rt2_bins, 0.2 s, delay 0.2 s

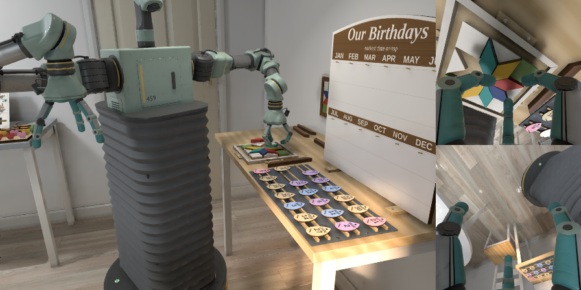R 274 -353 258, 0 0 -100, 0 100 0, 142, tips 0 -82 147, 71 41 147, -71 41 147. L 250 429 51, 0 0 -100, 81 59 0, 48, tips 0 32 133, 27 -15 133, -28 -16 133. Base. Camera 1096 -551 468, -74 59 -31, 63 77 -4

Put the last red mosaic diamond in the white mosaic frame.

0 128 128 128 128 128 128 0 128 128 128 128 128 128 128 128 128 128 128 128 128 128 128 170 128 128 128 128 128 128 128 128 128 93 144 132
